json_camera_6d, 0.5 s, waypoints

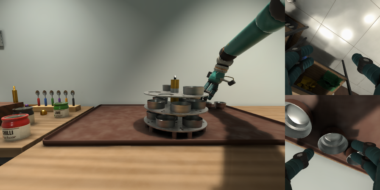R 342 17 685, -23 89 39, -76 8 -65, 63, tips 0 -41 145, 12 40 146, -12 40 146. L -509 -6 -98, 0 99 12, -85 7 -53, 66, tips 0 42 145, 12 -41 147, -12 -40 147. Base. Head -46 7. Camera 159, 0 -99 -12
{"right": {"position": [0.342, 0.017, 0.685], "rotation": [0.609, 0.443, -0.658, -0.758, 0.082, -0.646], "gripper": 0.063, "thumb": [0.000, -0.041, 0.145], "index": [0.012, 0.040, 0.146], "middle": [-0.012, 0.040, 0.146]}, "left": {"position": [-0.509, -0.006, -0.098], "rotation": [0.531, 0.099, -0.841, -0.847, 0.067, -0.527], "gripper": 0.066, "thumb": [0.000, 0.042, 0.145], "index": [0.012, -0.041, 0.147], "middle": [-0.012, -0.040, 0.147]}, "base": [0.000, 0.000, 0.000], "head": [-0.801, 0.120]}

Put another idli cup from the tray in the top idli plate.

{"right": {"position": [0.342, 0.040, 0.686], "rotation": [0.609, 0.443, -0.658, -0.758, 0.082, -0.647], "gripper": 0.035, "thumb": [0.000, -0.028, 0.145], "index": [0.012, 0.030, 0.146], "middle": [-0.012, 0.030, 0.146]}, "left": {"position": [-0.508, -0.006, -0.098], "rotation": [0.531, 0.099, -0.841, -0.847, 0.067, -0.527], "gripper": 0.067, "thumb": [0.000, 0.043, 0.145], "index": [0.012, -0.040, 0.146], "middle": [-0.012, -0.041, 0.147]}, "base": [0.000, 0.000, 0.000], "head": [-0.798, 0.120]}
